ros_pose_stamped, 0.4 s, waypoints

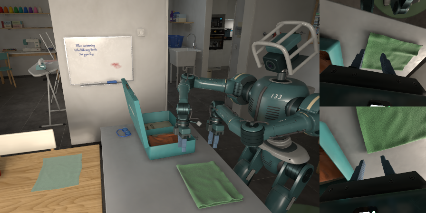R 476 -164 919, 6 10 -99, 20 97 11, 46. L 305 -128 914, 13 9 -99, 19 98 11, 46. Base. Camera 1034 718 1550, -41 -84 -36, -90 44 0
right_pose: {position: {x: 0.4764, y: -0.1640, z: 0.9186}, orientation: {x: 0.099, y: 0.993, z: 0.051, w: 0.024}}
right_gripper: {position: 0.0458}
left_pose: {position: {x: 0.3052, y: -0.1278, z: 0.9141}, orientation: {x: 0.098, y: 0.992, z: 0.049, w: 0.061}}
left_gripper: {position: 0.0461}
base: {forward: 0.0000, left: 0.0000, turn_left: 0.000}

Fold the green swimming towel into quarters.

right_pose: {position: {x: 0.4771, y: -0.1650, z: 0.8436}, orientation: {x: 0.100, y: 0.993, z: 0.052, w: 0.024}}
left_pose: {position: {x: 0.3053, y: -0.1259, z: 0.8399}, orientation: {x: 0.098, y: 0.992, z: 0.049, w: 0.061}}
base: {forward: 0.0001, left: -0.0001, turn_left: 0.000}
